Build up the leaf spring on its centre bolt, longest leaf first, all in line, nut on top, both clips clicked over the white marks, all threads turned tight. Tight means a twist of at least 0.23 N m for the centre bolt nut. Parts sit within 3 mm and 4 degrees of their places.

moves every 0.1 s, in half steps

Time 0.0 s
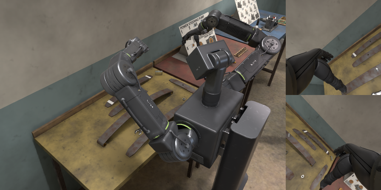C538 R567667573500600500419500559080t513490603i518589604m503590605r489590602l476588586e648646525 L477673511500600500581500441080t513510603i518411604m503410605r489410602l476412586e482620422

R500498496 L500498496
R499500497
R496510498496502503500e500512509
R488528500489506508500e497528521
R477550501479510513500e497552535 L501500498
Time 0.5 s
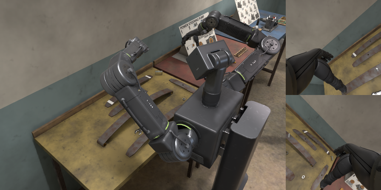C538 R566669573499600498420500560080t513490603i518589604m503590605r489590602l476588586e648647527 L477673510500600500581500441080t513510603i518411604m503410605r489410602l476412586e482620422

R458570497470514518500e488570551
R434588491463516518500e475590566
R404598475456514517500e454598580
R373602453455510516500e427602590
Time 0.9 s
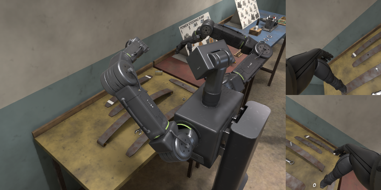C538 R558681572488597481425504565080t513490603i518589604m503590605r489590602l476588586e645661537 L477673511500600500581500441080t513510603i518411604m503410605r489410602l476412586e482620422

R343598425455506512500
R320588392459502505500e371580593 Le500502504
R310574361466498500500e344558588
R312558335479494493500e320524574 Le498498504
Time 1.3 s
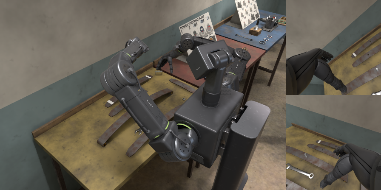C538 R527699556483587454426519565080t513490603i518589604m503590605r489590602l476588586e625676553 L477673511500600500581500441080t513510603i518411604m503410605r489410602l476412586e482620422

R327546316491492488500e307488556 Le498500504
R354540310505494487500e304456533
R386538318517496486500e308428508
R417540340529498489500e324402483
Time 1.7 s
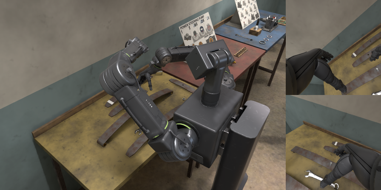C538 R502706529490587451425526561080t513490603i518589604m503590605r489590602l476588586e591671560 L477673511500600500581500441080t513510603i518411604m503410605r489410602l476412586e482620422

R443540371536500493500e345390462
R465540406541504495500e366386444
R479536438542506498500e391392437
R490530465540506502500e413404434
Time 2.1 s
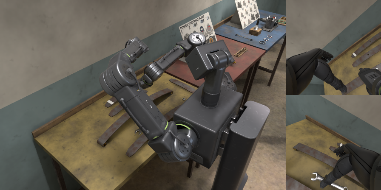C538 R492713508495595470427517566080t513490603i518589604m503590605r489590602l476588586e567652553 L477673511500600500581500441080t513510603i518411604m503410605r489410602l476412586e482620422

R495522484535506503500e436420437
R497516496528504504500e454438447
R499508502519504503500e471458461
R501504503512502502500e483476477
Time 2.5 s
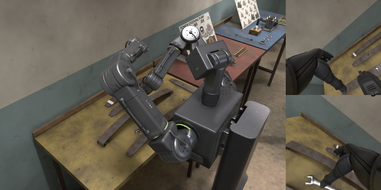C538 R491717506493599489429503570080t513490603i518589604m503590605r489590602l476588586e558641543 L477673511500600500581500441080t513510603i518411604m503410605r489410602l476412586e482620422

hold
hold
R501498498500500500500
hold
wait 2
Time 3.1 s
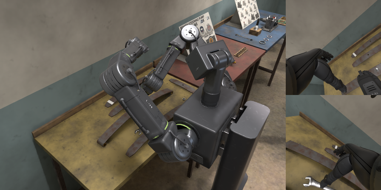C538 R491718507492599492429500571080t513490603i518589604m503590605r489590602l476588586e557639542 L477673511500600500581500441080t513510603i518411604m503410605r489410602l476412586e482620422

hold
R502498496
R503498495
hold
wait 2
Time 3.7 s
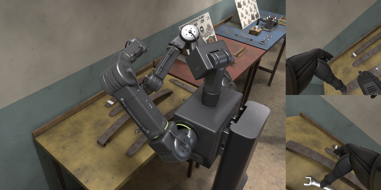C538 R491718506492599492429500571080t513490603i518589604m503590605r489590602l476588586e557639542 L477673511500600500581500441080t513510603i518411604m503410605r489410602l476412586e482620422

R503520499t500503501i500497501m500497500r500497500l500498501 L491530479503502499500t500497501i500503501m500503500r500503500l500502501
R503540499t500509501i500491501m500491500r500491500l500494503 L479564459503504499500t500492501i500509501m500509500r500509500l500506503
R501538498t500512501i500488501m500488500r500488500l500492504 L469594440504506497500t500488501i500512501m500512500r500512500l500508504e456524451
Rt500512500i500488500m500488500r500488500 L465606431505508496500t500488500i500512500m500512500r500512500e452530446
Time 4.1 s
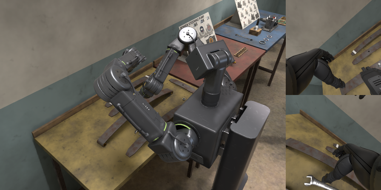C538 R491723506492599492429500571066t513500605i518578606m503579605r490579602l476581589e555642543 L473684504501600502579500439066t513500605i518422606m503421605r490420602l476419589e477622417

Rt500504500i500499500m500499500r500495500l500495502 L465612426503508495500t500496500i500501500m500501500r500505500l500505502e450536445
Rt501516500i500492500m500495500r500495500l501494502 L467614427503508495500t500484500i500507500m500504500r500505500l501506502e449544447
R504500497t500503500i500497500 L467614427505508496500t500497500i500503500m500504500e447556448
Rt500513499i500494500r500498500 L466616429504508497500t500487499i500506500e438578443
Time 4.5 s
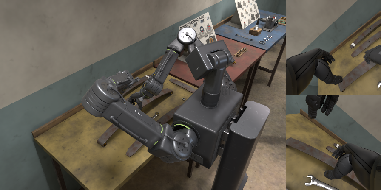C538 R491723506492599492429500571050t513510605i518572606m503574605r490573602l477575591e555643543 L467703492503600504576500435050t513490605i518428606m503426605r490427602l477425591e469629408

Rt499495500i500501500 L466616429504508497500t500504500i500499500e433600436
L464616428503508495500i500499500e436618430
Rt500493500 L464616428505508496500t500507500e445624422
L464614428505508496500e460624416
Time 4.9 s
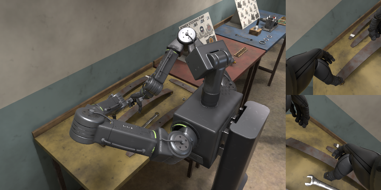C538 R491723506492599492429500571053t512506605i518572606m503573605r490573602l477575592e555643543 L460723481506600506573500432053t513493605i518428606m503427605r490427602l477425592e458647396

L467608432504506497500e474616422
L472596439504506497500e488600427
L482566458e496566457
Le499534477
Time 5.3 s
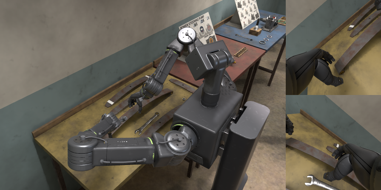C538 R491723506492599492429500571054t513506605i518572606m503573605r490573602l477575592e555643543 L456738471508599508571500429054t513494605i518428606m503427605r490427602l477425592e455664383

hold
hold
hold
hold
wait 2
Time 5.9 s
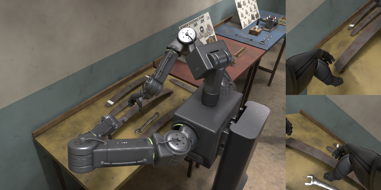C538 R491723506492599492429500571054t513506605i518572606m503573605r490573602l477575592e555643543 L456739471508599508571500429054t513494605i518428606m503427605r490427602l477425592e455666382

R502498501 L503496499
hold
hold
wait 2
B496494501
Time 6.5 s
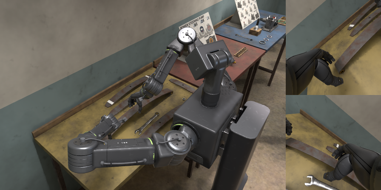C538 R491723506492599492429500571054t513506605i518572606m503573605r490573602l477575592e555643543 L456739471508599508571500429054t513494605i518428606m503427605r490427602l477425592e455666382

B490484504
R510498503 B484473507
L513494505 B479463508
B474455510
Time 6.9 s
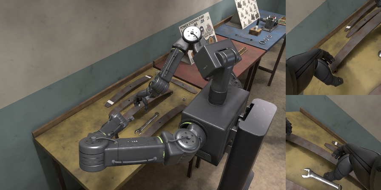C538 R501723510493599492428500569054t513506605i518572606m503573605r490573602l477575592e565643548 L466739474508599508572500430054t513494605i518428606m503427605r490427602l477425592e467666385

B471450512
B469447512
B469446512
B470449512
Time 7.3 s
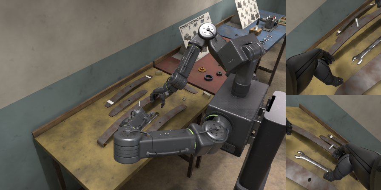C538 R523723518493599492426500567054t513506605i518572606m503573605r490573602l477575592e585643558 L489739481507599508574500433054t513494605i518428606m503427605r490427602l477425592e493666392

B473454511
B477461509
B482469507
B489480504
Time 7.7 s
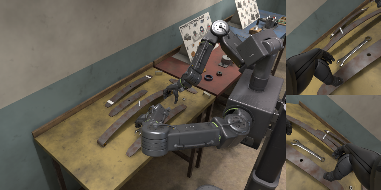C538 R540723525493599491424500565054t513506605i518572606m503573605r490573602l477575592e600643566 L507738487507599508576500435054t513494605i518428606m503427605r490427602l477425592e513666398

R496500495 B495492502
hold
hold
hold
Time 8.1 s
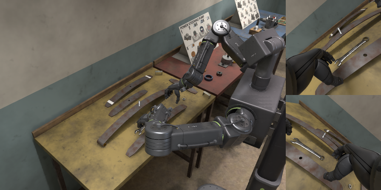C538 R540724525493599492423500564054t513506605i518572606m503573605r490573602l477575592e601643567 L508739487507599509577500436054t513494605i518428606m503427605r490427602l477425592e515666399

hold
hold
hold
hold
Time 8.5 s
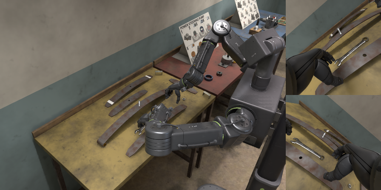C538 R541723526493599492423500564054t513506605i518572606m503573605r490573602l477575592e601643567 L509739487507599509576500436054t513494605i518428606m503427605r490427602l477425592e515666399

hold
R503520499 L500510500
R503542499 L499518502
R502566501 L499518502
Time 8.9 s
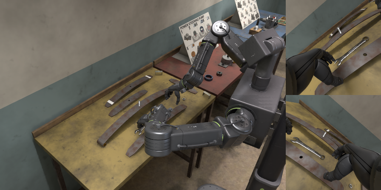C538 R541726525493599492423500564054t513506605i518572606m503573605r490573602l477575592e600645568 L508740487507599509576500436054t513494605i518428606m503427605r490427602l477425592e515666399

R499580502e465552498
R500578500
R503564499
R503540499
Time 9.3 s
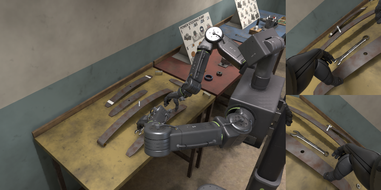C538 R540739526493599492423500564054t513506605i518572606m503573605r490573602l477575592e595653567 L508742488507599509576500436054t513494605i518428606m503427605r490427602l477425592e515667399

hold
hold
hold
hold
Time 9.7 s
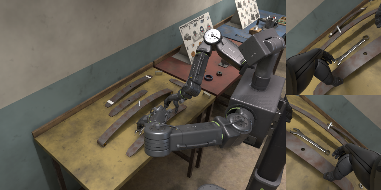C538 R540742526493599492423500564054t513506605i518572606m503573605r490573602l477575592e594655567 L508742488507599509576500436054t513494605i518428606m503427605r490427602l477425592e515667399

R503520502 L503520502
R503540502 L505540503
R502550504e485536497 L505550503
R503548502t500503500i500499500m500497500r500497500l500497500e484532494 L503546502t500497500i500501500m500503500r500503500l500503500
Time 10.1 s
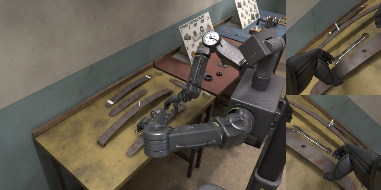C538 R540747526493599492423500564054t513506605i518572606m503573605r490573602l477575592e593659568 L508747488507599508577500436054t513494605i518428606m503427605r490427602l477425592e514671401

R504534501t500505500i500497500m500495500r500495500l500495500 L503532499t500495500i500504500m500505500r500505500l500505500
R503518499m500495500r500495500l500495500 L503518499m500505500r500505500l500505500
Rt500504500i500496500m500495500r500495500l500495500 Lt500495500i500504500m500505500r500505500l499505500
Rt500504500i500496500m500495500r500495500l500495500 Lt500496500i500504500m500505500r500505500l500505500
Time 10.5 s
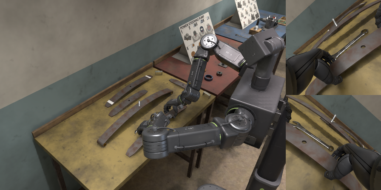C538 R540751526493599492423500564045t513510605i518569606m503567605r490568602l477568592e591662567 L508751488507599509576500436045t513489605i518431606m503433605r490432602l477432592e514673402

Rt500504500i500496500m500495500r500495500l500495500 Lt500496500i500505500m500501500r500505500l500505500
Rt500499500i500495500m500500499r500495500l500495500 Lt500501500i500505500r500499500l500505500
Ri500495500m500501500r500501500l500495500 Lt500495499i500503499m500502499r500501500l500503500
Rt500501500i500499500m500499500r500499500l500498500 Lt501481497i500508499m500506499r500503499
Rt501515499i500494499m500495500r500498499 Lt502469492i500515497m500509498r500504499
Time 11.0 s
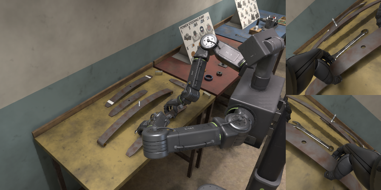C538 R540751526493599492423500564043t513509605i518565606m503566605r490565602l477561592e591662567 L508751488507599509576500436041t513488604i518434605m503434605r489434602l477438592e514673402

Rt502527494i500487497m500492498r500496499 Lt503466489i499518496m500510497r500505499
Rt503535489i499481495m500490497r500495499 Lt503466489i499519495m500512497l500501500
Rm500490497 Li499520495l500502500
Rt503535489i499480495m500488497l500498500
Rt503534489
R502494501 L502492501
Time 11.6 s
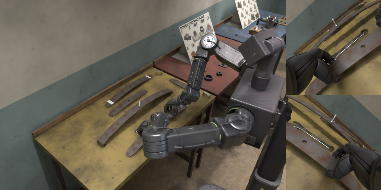C538 R540751526493599492423500564039t513513605i517564605m503565605r489565602l477560592e591662567 L508751488507599509576500435039t512486604i517435605m503434605r489434602l477440592e514673402

R502484501 L500484500
R497472505 L497472505
R489460512 L488460511e499470512
R475450527 L474448524
